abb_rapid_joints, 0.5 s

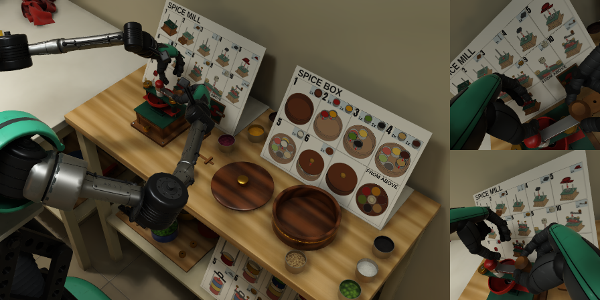R joints 52 42 -66 79 111 -21 21, 593 -64 179, 0 88 -47, 100 0 0, 11, tips 16 28 124, 16 64 125, 7 45 63, -10 43 56, -22 42 51. L joints 65 12 -64 67 30 -73 51, 628 13 182, 1 1 -100, -100 0 -1, 34, tips 19 -26 124, 23 -75 125, 6 -75 125, -10 -40 66, -22 -39 60. Torso joints 414. Base. Camera -247 -970 1231, 52 45 -72, 66 -75 0
T_ROB_R: MoveAbsJ [51.5,42.1,-65.8,79.3,110.8,-20.5,20.5], vmax, fine, tool0;
T_ROB_R: g_MoveTo 10.7;
T_ROB_R: Set_thumb [15.7,28.4,123.9];
T_ROB_R: Set_index [15.8,63.6,125.1];
T_ROB_R: Set_middle [6.7,44.6,62.7];
T_ROB_R: Set_ring [-10.4,42.5,56.0];
T_ROB_R: Set_little [-22.0,41.9,50.6];
T_ROB_L: MoveAbsJ [65.4,11.5,-64.2,67.3,30.5,-72.7,50.7], vmax, fine, tool0;
T_ROB_L: g_MoveTo 34.3;
T_ROB_L: Set_thumb [19.4,-25.9,123.9];
T_ROB_L: Set_index [23.5,-75.1,125.1];
T_ROB_L: Set_middle [6.4,-75.2,125.4];
T_ROB_L: Set_ring [-10.1,-40.3,66.0];
T_ROB_L: Set_little [-21.5,-38.7,59.7];
Set_torso [413.8];
Set_base [0.0,0.0,0.0];

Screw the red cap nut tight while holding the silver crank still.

T_ROB_R: MoveAbsJ [51.8,42.7,-66.5,80.2,110.1,-19.9,21.6], vmax, fine, tool0;
T_ROB_R: g_MoveTo 0.0;
T_ROB_R: Set_thumb [15.3,40.0,120.8];
T_ROB_R: Set_index [17.1,52.9,122.0];
T_ROB_R: Set_middle [6.7,44.7,62.7];
T_ROB_R: Set_ring [-10.6,42.7,55.9];
T_ROB_R: Set_little [-21.6,41.9,50.4];
T_ROB_L: MoveAbsJ [65.0,14.3,-65.6,72.3,31.4,-74.4,52.6], vmax, fine, tool0;
T_ROB_L: g_MoveTo 63.5;
T_ROB_L: Set_thumb [10.6,4.1,122.8];
T_ROB_L: Set_index [23.4,-75.1,125.1];
T_ROB_L: Set_ring [-10.2,-40.3,65.4];
T_ROB_L: Set_little [-21.3,-38.7,59.8];
Set_torso [412.8];
Set_base [-0.1,0.0,0.0];
